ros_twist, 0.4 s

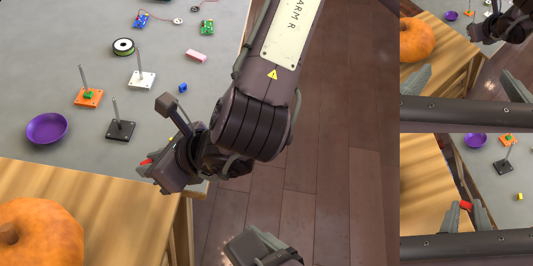R 557 -224 1029, 61 -36 -70, -50 -86 0, 22. L 460 3 1168, 39 -71 -59, -88 -47 -1, 110. Camera 465 203 1626, 1 -64 -77, -100 -1 0

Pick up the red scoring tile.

right_twist: {linear: {x: -0.016, y: 0.116, z: -0.048}, angular: {x: 0.00, y: 0.00, z: 0.23}}
right_gripper: {position: 0.012}
left_twist: {linear: {x: 0.000, y: 0.003, z: 0.000}, angular: {x: 0.00, y: 0.00, z: 0.00}}
left_gripper: {position: 0.110}
